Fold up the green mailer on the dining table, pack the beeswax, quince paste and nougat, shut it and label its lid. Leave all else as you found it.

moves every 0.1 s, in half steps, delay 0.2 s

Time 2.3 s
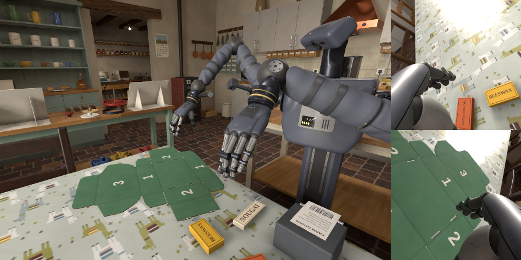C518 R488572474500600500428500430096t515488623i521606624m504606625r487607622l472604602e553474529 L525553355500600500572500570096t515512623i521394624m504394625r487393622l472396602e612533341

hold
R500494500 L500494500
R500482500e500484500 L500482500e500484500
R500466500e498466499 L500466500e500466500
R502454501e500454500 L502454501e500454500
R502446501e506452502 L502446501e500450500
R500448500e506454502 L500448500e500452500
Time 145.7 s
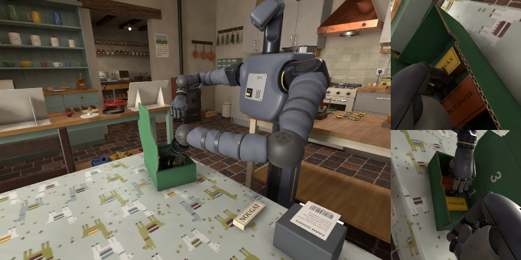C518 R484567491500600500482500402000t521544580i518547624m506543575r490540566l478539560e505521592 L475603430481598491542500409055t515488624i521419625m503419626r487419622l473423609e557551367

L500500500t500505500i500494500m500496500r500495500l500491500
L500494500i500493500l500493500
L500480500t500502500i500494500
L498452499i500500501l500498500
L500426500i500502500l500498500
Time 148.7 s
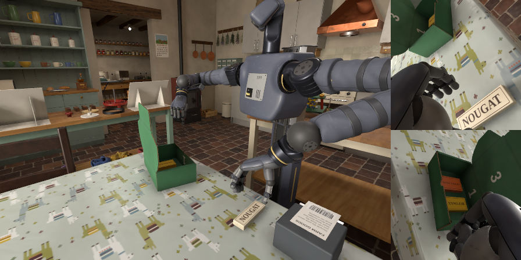C518 R484567491500600500482500402000t521544580i518547624m506543575r490540566l478539560e505521592 L541589372486598485569499428063t515492624i521414625m504414626r487413622l473412609e632505349

hold
L499530502500498500500t500499500i500501500r500503500l500502500
L499560502t500495500i500503500m500502499r500506500l500505500
L502566501500498500500t500496500i500504500m500504499r500503500l500503500
L500552500i500502500m500501500r500505500l500504500
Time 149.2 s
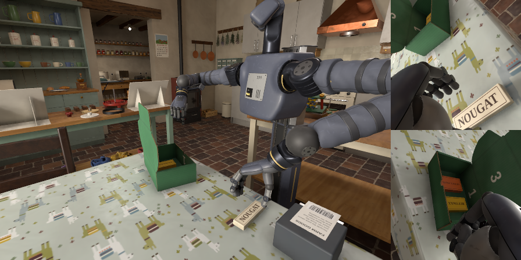C518 R484567491500600500482500402000t521544580i518547624m506543575r490540566l478539560e505521592 L540593373486598485570499428062t515492624i521414625m504414626r487415622l473413609e630506348

L500536500t500493500i500504500m500502500r500504500l500504500
L499522502t499496500i500505500m500505500r500505500
Lt499496500m500505500r500504500l499504500
L500502500t500497500i500505500m500505500
Lt500493500i500508500m500508500r500506500l500506500
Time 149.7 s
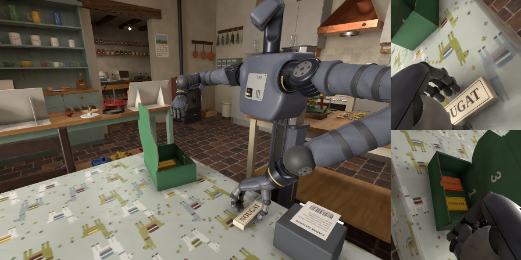C518 R484567491500600500482500402000t521544580i518547624m506543575r490540566l478539560e505521592 L540604373486598485570499429051t515484624i521420625m504418625r487421622l473419609e626512347

Lt500489500i500512500m500512500r500511500l500511500
Lt500490500i501512500m500511500r500506500l500506500
Lt500497500i501501500m499500500r500502500l500502500
L502502499t500493498i500501499m500499499r500501499l500501500
Lt501489497i500502499r500502499l500501500
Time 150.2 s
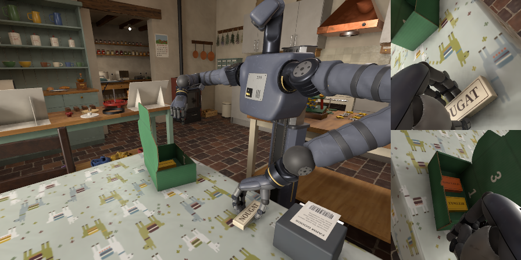C518 R484567491500600500482500402000t521544580i518547624m506543575r490540566l478539560e505521592 L540604373485598485570500429032t515478625i521430626m504430626r487431622l472429609e626512347

Lm500502499
Lt500490498i500506499m500505499r500501500l500502500
Li500507499
hold
Lr500502500
hold
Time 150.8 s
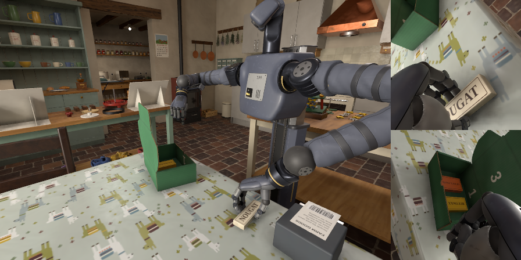C518 R484567491500600500482500402000t521544580i518547624m506543575r490540566l478539560e505521592 L540604373485598485570500429031t516475624i521429625m504429625r487431621l472431609e626512347

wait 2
L501456498
L498412499
L491390504t499491498i500505499m500503499
L482394512500504500500t499492498i500504499
L456416523500508500500t499491498i500505499
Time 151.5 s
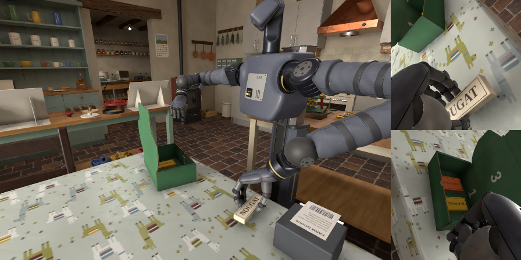C518 R484567490500600500482500402000t521544580i518547624m506543575r490540566l478539560e505521592 L540595372486598485570499429031t515476624i521429625m504429625r487432622l472432609e629508348

L428444534500514500500t500490498
L412470542502516501500
L405488545502516501500e399582477
L402496548500518500500
L403496550500518500500
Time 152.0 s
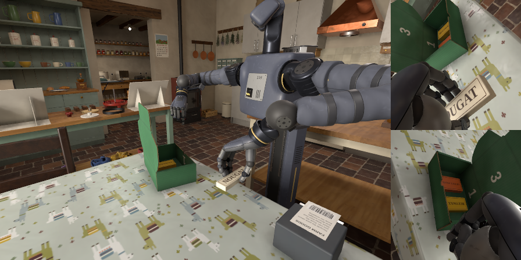C518 R484567491500600500482500402000t521544580i518547624m506543575r490540566l478539560e505521592 L527576380484598486563500423031t515476624i521429625m504429625r487432622l472432609e622514345

L405496553500518500500
L407498553499516502500
L411500561499514502500
L419502569499512502500
L430502581499508502500e400520531
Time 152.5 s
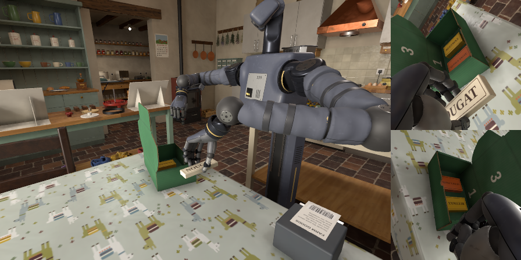C518 R484567491500600500482500402000t521544580i518547624m506543575r490540566l478539560e505521592 L501575394483598489550500414031t515476624i521429625m504429625r487432622l472432609e591532345

L439504589500506500500
L444506593
L448508594
L450508594499502502500
L450508594
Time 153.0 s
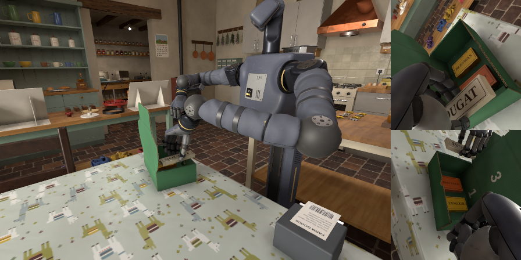C518 R484567491500600500482500402000t521544580i518547624m506543575r490540566l478539560e505521592 L483577416482598490544499410031t515475624i521429625m504429625r487432622l472432609e565539355

L449506596
L452508593502502501500
L462506572
L474504549
L487500524499500502500e483494516
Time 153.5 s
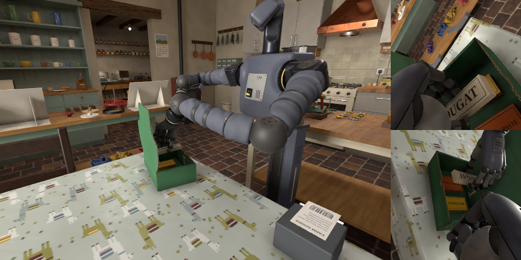C518 R484567491500600500482500402000t521544580i518547624m506543575r490540566l478539560e505521592 L469579441482598491542499409031t515475624i521429625m504429625r487432622l472432609e545542371

hold
L500498500
hold
hold
hold
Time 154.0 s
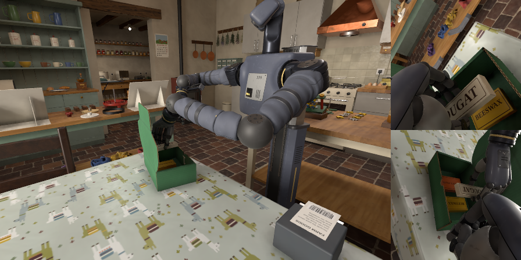C518 R484567491500600500482500402000t521544580i518547624m506543575r490540566l478539560e505521592 L466580448482598491542499409031t515475624i521429625m504429625r487432622l472432609e540542376

L500530500
L500560500
L502576501
L500570500
L501552498
L502532499
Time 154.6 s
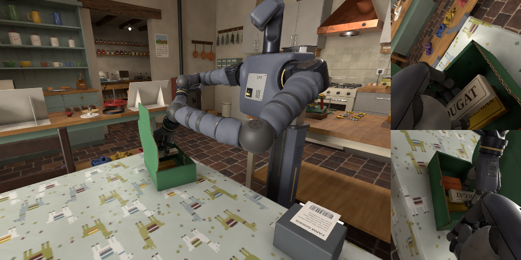C518 R484567491500600500482500402000t521544580i518547624m506543575r490540566l478539560e505521592 L466590448482598491542499409031t515475624i521429625m504429625r487432622l472432609e542547377

L502518501
L500508500
L500504500
hold
hold
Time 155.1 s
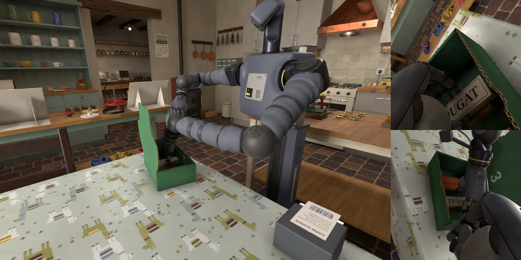C518 R484567491500600500482500402000t521544580i518547624m506543575r490540566l478539560e505521592 L466598448481598491542500409031t515476624i521429625m504429625r487433621l472432609e543551379

Lt500495499i500503499m500502499
Lt500499500i500500501m500500501
Lt500502500i500498500m500498500r500498500l500498500
Lt500503500i500497500m500497500r500496500l500497500
Lt500503500i500495500m500496500r500495500l500495500
L500500500t500505500i500494500m500496500r500492500l500491500
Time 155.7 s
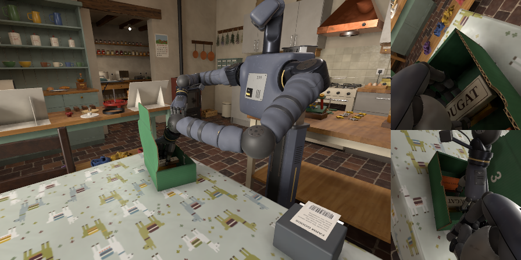C518 R484567491500600500482500402000t521544580i518547624m506543575r490540566l478539560e505521592 L466598448481598491542500409034t515478624i521429625m504428625r487432621l472431609e543551379

L500494500i500493500m500497500r500493500l500491500
L500482500i500493500m500498500l500494500
L500452500t500502500i500499500
L500424500i500501500
L500410500i500502500
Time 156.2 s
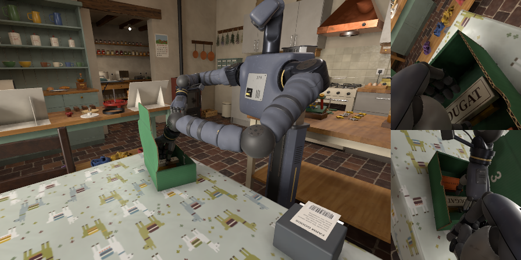C518 R483567491500600500482500402000t521544580i518547624m506543575r490540566l478539560e505521592 L466596448481598491542499409045t515483624i521421625m504424625r487423621l473420609e543550378

L500412500e483454487
L500442500
L498474499
L500494500
hold
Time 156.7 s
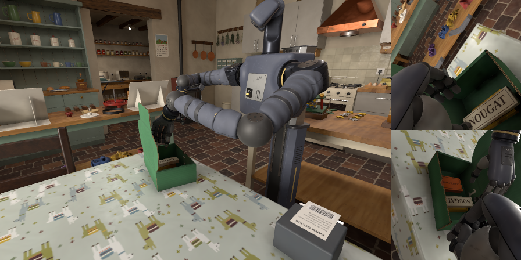C518 R484567491500600500482500402000t521544580i518547624m506543575r490540566l478539560e505521592 L466577448481598491542499409046t515483624i521422625m504423625r487423621l473420609e539541376

hold
Rt500501502i499504501
Rt499499517i498518504m500501511r500499505l500500501
Rt496481538i500538504m499515534r499501524l501498514
Rt495458541i502546501m498537547r498527550l499510538
Rt495447526i504540497m498558539r497554551l495543546
Rt497461508i504527495m499544518r498564530l493565528
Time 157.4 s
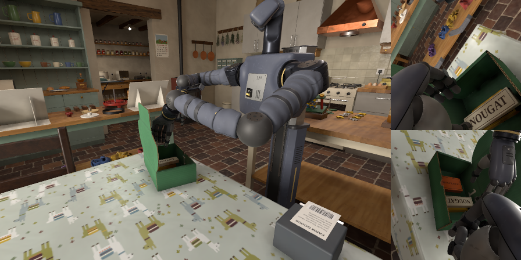C518 R484567491500600500482500402000t520542598i516563628m506544587r490538573l478538563e505521592 L466576448481598491542499409046t515483624i521422625m504423625r487423621l473420609e539540376

Rt499479498i503516496m500529503r500538508l496552508
Rm500512499r500518498l498529494
Rr500508498l500510496
Rr500507499l500505497
Rm500501500
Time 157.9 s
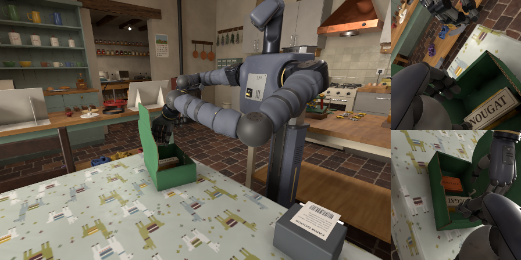C518 R484567491500600500482500402096t515489623i521603625m504603626r488600623l472599605e505521592 L466576448481598491542499409046t515483624i521422625m504423625r487423621l473420609e539540376

R496500499t500505502i500497501m500497500r500496500l500498501 L501498498500498500500t500497500i500503500m500503500r500503500l500502500
R464504488493506504500t500509502i500498501m500499500 L509488484504486501500t500488500i500511500m500512500r500511500l500510500
R424508473481514509500t500517504i499494502m500497501r500494500l500499501e491508489 L517476467506472502500i500511500r500512500l500511500
R406512466476520512500t500505500i500497500m500495500r500496500l500498501e489512489 L520470456508466500500t500489500i500511500m500511500r500511500l500511500
R405512470475522514500i500497500m500492500r500495500l500496502 L520468456508464500500t500497500i500504500r500505500l500505500
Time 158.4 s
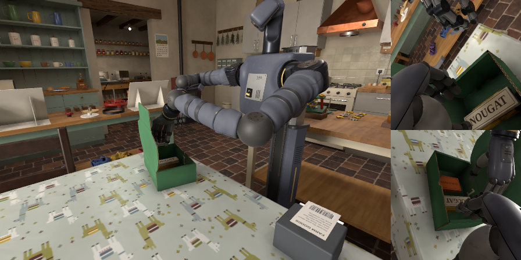C518 R480567490499600498480498402096t515491624i521602625m504604625r488603622l473599605e504521592 L466575447482598491546500411039t515480624i521426625m504427625r487426621l473423610e540540374

R419510486474522514500i500498499m500491499r500495500l500497501 L522468456506462500500t500497500i500504500r500504500l500505500
R433506503471522515500t500500499i500497500m500496500r500495500l500498501 L522468458506462502500i500501500r500503500l500504500
R451504520473524515500t500503500i500496500m500497500 L522470458506464502500t501485496i500508498m500504499
R463502529473524515500t500507501m500498500 L522470458508464500500t500496500i500504500m500503500r500502500l500503500
R470502535473522515500t500518501i500492501m500494500 L522468456508464500500t501491497i500505499m500503499
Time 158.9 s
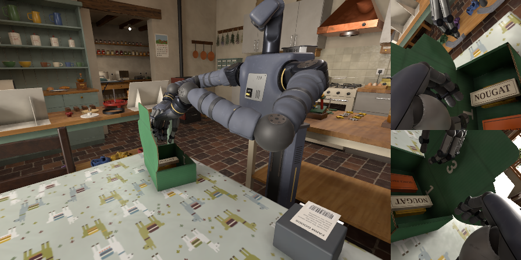C518 R459569484487597479465475410084t515497624i521597626m504595625r488596622l473595607e504525590 L471568436484598492570506429019t515471624i521436625m504438625r487437621l472434610e549539365

R472502534473522515500t500503500i500501500m500499500 L522468456506464500500t499504502i500498501m500501500r500502500l500502500
R468506520473520515500t500496499i500501499 L520468458506462500500t500499500i500501500m500501500
R460512504474520514500 L520470458506462500500t501489496i500506498m500504499r500502500l500502500
R444520478474522514500 L520470456508464502500t500501500i500499500m500499500
R431526456476522512500 L520470456508464502500t501491497i500504499m500502499r500502500l500502500
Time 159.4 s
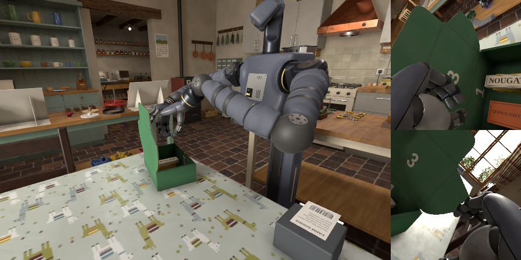C518 R448570491465584459453446430072t515506625i521593626m504592625r488594622l473595607e513527597 L477559424486599493591511460008t515464624i521440625m504441625r487441621l473439610e557538359

R438526452483518510500 L520470456506464500500t499507503i500498502m500501501
R457518461488512507500 L520470456506464500500t500501500i500500501m500501500r500503500l500503500
R477508477 L522468458506464500500t501490496i500506498m500504499r500504500l500504500
R494502492 L521466462506464500500t499500501i500505500m500504500r500505500l500506500
L509458475506462502500i500503501m500503501r500505500
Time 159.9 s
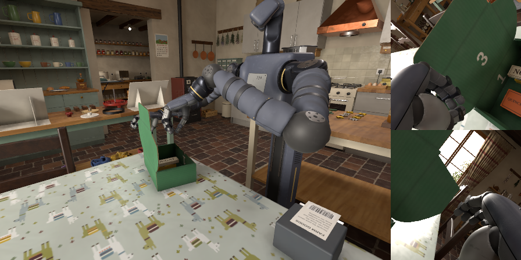C518 R433575482451572451449430449078t515501624i521594625m504593625r488594622l473595607e514555584 L483551412486599496599513494002t516460623i521443625m504444625r487443621l473441610e562535355

L491448494506464502500t499504503i500503501m500503501e457468515
L468436525501468502500t500499502i500504500
L449432550499474502500t500497501m500502500
L439434564499480504500t501489496i499508497m500503499e400444564
L433440563496482505500t503478490i499513494m500506497e418418557
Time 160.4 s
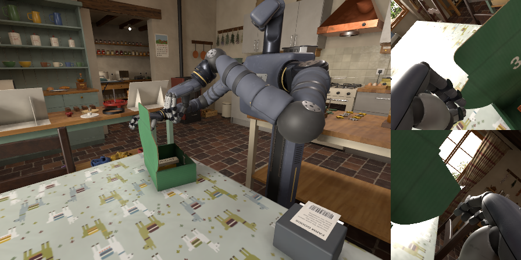C518 R432575481450571451449430450078t515501624i521594625m504593625r488594622l473595607e514557582 L483538408486599496595514527000t515460624i521447626m504448625r487449621l473447610e555529357

L422456551495486509500t503476489i499514494m501507497e436420553
L412476540495492511500t504477489e448450552
L422494527495496511500t502488495i498508497m501503499e464478542
L442502515497500510500t501498499i498503499m500501500e478496529
L469502506t500501500i498502499m499500500
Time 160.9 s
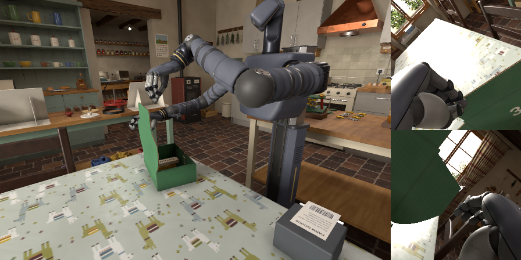C518 R432575481450571451449430450078t515501624i521594625m504593625r488594622l473595607e514557582 L463525423481598491589521540000t515454623i523449626m504450625r487449621l473447610e534512373

Lt500500499
L501502498499500502500
hold
Lm500501500
L500502500
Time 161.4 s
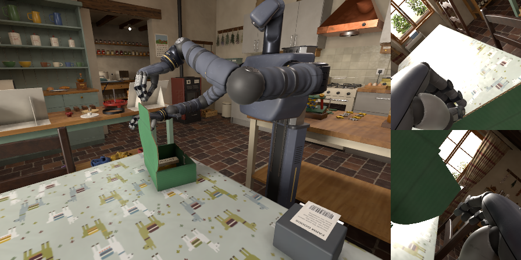C518 R432575481450571451449430450078t515501624i521594625m504593625r488594622l473595607e514557582 L455525425477597490588525540000t514458623i522449626m504450625r487449621l473447610e531512377

L502516501
L504532501
L507532504
L513524506
R500500500 L529520514
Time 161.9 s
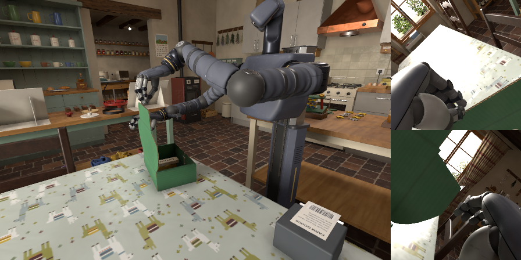C518 R432575481450571451449430450078t515501624i521594625m504593625r488594622l473595607e514557582 L455528425477597490588525540000t514458623i521449625m504451625r487449621l473447610e532514376

L548528521t500497499i500504499r500504500l500504500
L550532522
L540536519m500499501
L533544515e505516497
L529554514
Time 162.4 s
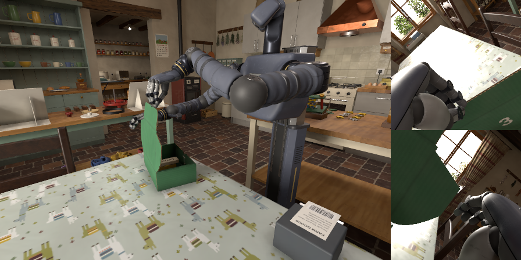C518 R432575481450571451449430450078t515501624i521594625m504593625r488594622l473595607e514557582 L464531429475596490587527540000t514459623i522449626m504453624r487452622l472450610e533517375

L525564513
L518562509
L512554508
L506548508
L497544503i500501500r500496500l500496500
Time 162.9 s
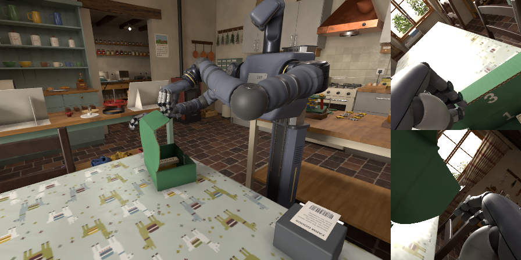C518 R432575481450571451449430450078t515501624i521594625m504593625r488594622l473595607e514557582 L472542433476597490588526541000t514459624i522450625m504453624r487453621l473451610e534522375

L492540500m500499500
L489534495
L491528495
L495518496e500500500
hold
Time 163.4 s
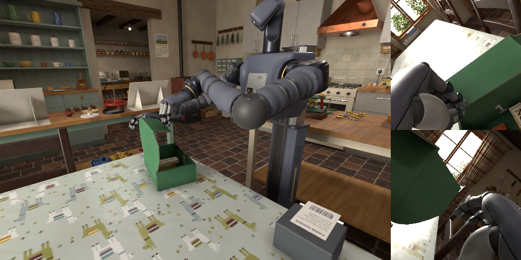C518 R432575481450571451449430450078t515501624i521594625m504593625r488594622l473595607e514556582 L472552433477597490588526540000t514459624i522450625m504451625r487450621l473448610e535528375

hold
hold
L500478500
L498452499
L491438495
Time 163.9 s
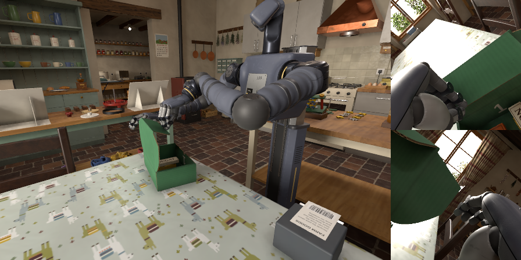C518 R432575481450571451449430450078t515501624i521594625m504593625r488594622l473595607e514557582 L471554433477597490588525540000t514459624i522450625m504451625r487449621l473447610e535528375

L489440487i500501499m500499500
L510458455501506498500t500500499i500498500m500497501r500497500l499497500
L536478423501512496500t500502500i500493501m500495501r500496500l500496500e566488427
L551488404501514496500t500513501i500486502m500486501r501489500l500489500e591494411
L553494403502516499500t500504500i500494500m500494500r500495500l500496500e607500413
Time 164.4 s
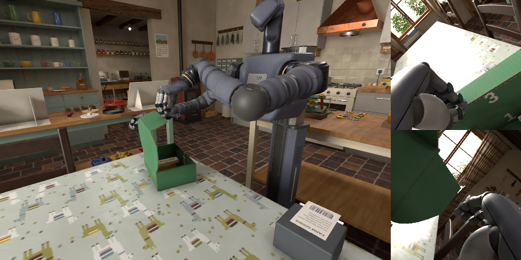C518 R431575481450571451449430450078t515501624i521594625m504593625r488594622l473595607e514557582 L471540429477597490589525539000t514459623i522451625m504451624r487449621l473447610e536522372

L548510407500516506500t501510500i500491498m500489500r500490500l500491500
L541526412495514517500t501501500i500493499m500499500r500498500l500498500
L532540422493512527500t501509500i500486499m500490500r500490500l500490500
L525550430494510531500t500503500i500493500m500496500r500496500l500496500
L521556437495510534500t500511501i499489500m500488500r500489500l500488500
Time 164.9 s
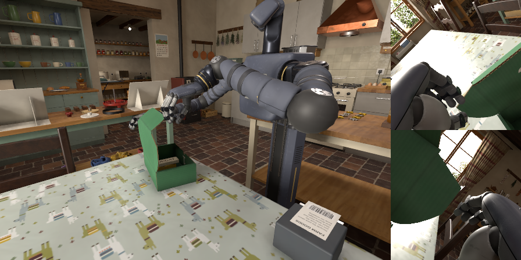C518 R432575481450571451449430450078t515501624i521594625m504593625r488594622l473595607e514557582 L483541404472596493592529526015t514469624i522441625m504438625r487438621l473436610e565524350

L518558441492510535500t500503500i499497500m500497500r500497500l500496499
L504566447492512535500t500510500i499490500m500490500r500490500l500489499
L487576457494512531500t500502500i500498500m500498500r500497500l500498500
L466586474495512526500t500510500i500490500m500490500r500490500l501493500e517546513
L451586489495512519500t500516500i500485500m500485500r500485500l500486499e487558519
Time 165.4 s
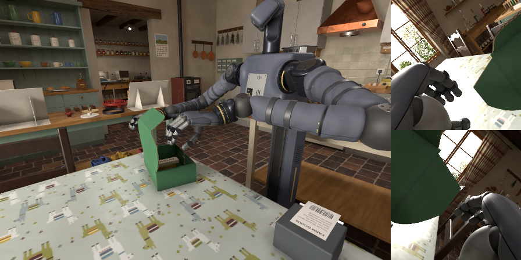C518 R432575481450571451449430450078t515501624i521594625m504593625r488594622l473595607e514557582 L486556387443582492581557515034t515478624i521428625m504428625r487428621l473426609e597531344

L455570498496508514500t501519500i500482500m500482500r500483500l500483498e478556521
L468548502497504510500r500487500
L485522502
Lt500502500
L499498498
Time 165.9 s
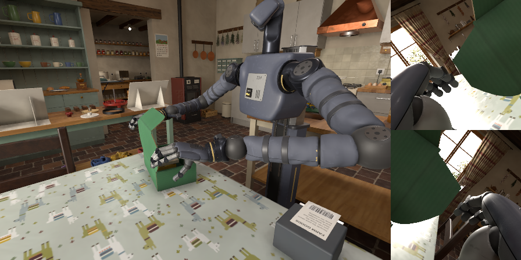C518 R432575481450571451449430450078t515501624i521594625m504593625r488594622l473595607e514557582 L476575384430572495571570506075t515498624i521408626m504408625r487408622l473406607e596544349

hold
R501500498 L498498501
R502500486499500502500 L492498512
R507500475 L489500524
R514502479 L497500526
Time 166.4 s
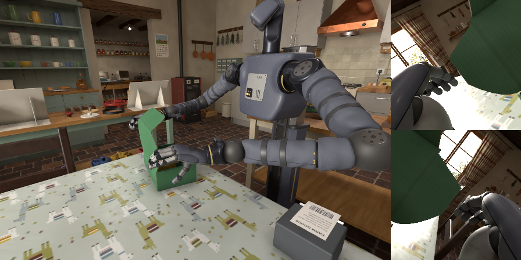C518 R432575481450571451449430450078t515501624i521594625m504593625r488594622l473595607e514557582 L475576384430571494571570506078t515500624i521407625m504407625r487406622l473405607e596545350

R523500490 L508500525
R534500499 L520500526
R542498499 L527498532500502500500
R549498497i502500501e526510509 L528498541
R553500489e527512507 L526498549
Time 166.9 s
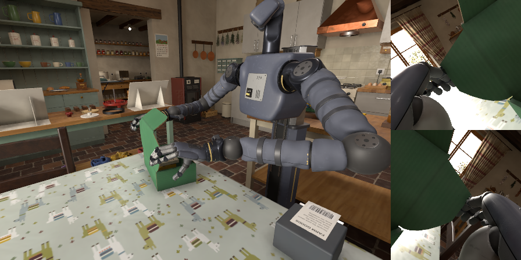C518 R436576478449571451449429451077t515501624i519593625m504593625r488594622l473595607e516560580 L476576390430571494571570507078t515500624i519407625m504407625r487406622l473405607e594547351

R552500483e524514502 L523500552
R549502480i503500500e519518497 L517502550i504499500
R544502477i503500500e517520492 L508502548
R538502473i503500500e512520487 L502502546i503499500
R531500471500500500500e507518483 L499500543
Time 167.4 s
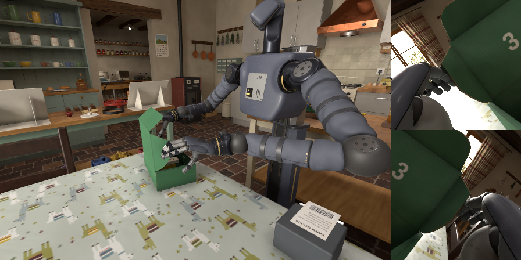C518 R448575475449570450450429451078t515501624i520593626m504593625r488594622l473595607e524564581 L483575401430571495570571507078t515500624i520407625m504407625r487406622l473405607e595550352

R524500473 L496500536
R515500483 L496500522
Ri501501499
Li501499500
hold
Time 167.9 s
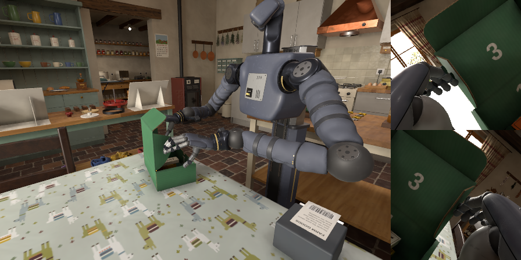C518 R455575469449570450449429451077t515501624i522593626m504593625r488594622l473595607e526569578 L482576410430571494571570507078t515500624i522407625m504407625r487406622l473405607e590555356

R499498502 L501498498
R488498513 L503498480
R472498528i501502500 L507500460e522472481
R456500540 L504502441i500498499e530462475
R447500542501498498500t500502500i499498500r500498500l500498501 L498498431501500498500i499499500r500502500l500501501
